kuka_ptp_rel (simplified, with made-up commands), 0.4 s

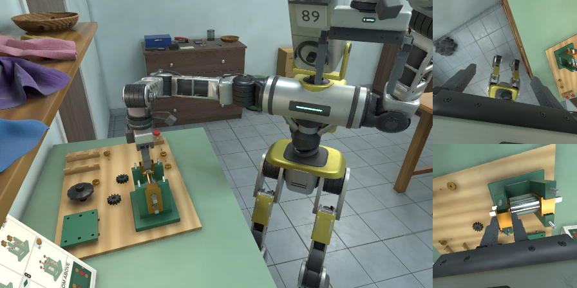R joints 83 82 -69 107 -87 104 72, 373 -413 981, 0 0 -100, 73 68 0, 26. L joints 160 4 -139 56 -17 110 -148, 392 94 1305, 0 0 -100, 0 -100 0, 110. Torso joints 367. Base. Camera 969 80 1486, -78 -35 -51, -40 91 0

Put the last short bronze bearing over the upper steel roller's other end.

R: PTP_REL {A1 -1.07, A2 0.18, A3 -0.59, A4 0.55, A5 -0.83, A6 -1.25, A7 0.14}
R: GRIP(0.2)
